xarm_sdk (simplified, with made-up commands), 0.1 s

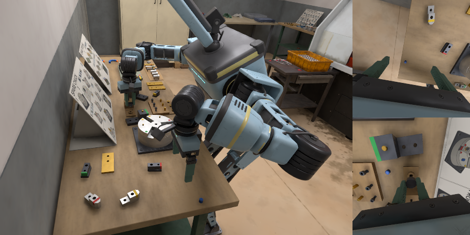R 457 -174 68, 1 0 -100, 98 22 1, 26. L 375 426 182, -1 0 -100, 0 -100 0, 110. Base. Camera 572 903 661, -28 -80 -53, -96 28 8
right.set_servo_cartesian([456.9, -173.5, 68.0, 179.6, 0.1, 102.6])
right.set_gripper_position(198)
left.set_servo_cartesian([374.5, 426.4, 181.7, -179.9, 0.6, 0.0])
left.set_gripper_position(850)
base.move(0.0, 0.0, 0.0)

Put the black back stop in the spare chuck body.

right.set_servo_cartesian([457.0, -173.8, 94.7, 179.7, 0.1, 102.6])
right.set_gripper_position(0)
left.set_servo_cartesian([374.5, 426.3, 181.9, -179.9, 0.5, 0.0])
base.move(-0.1, 0.0, 0.0)
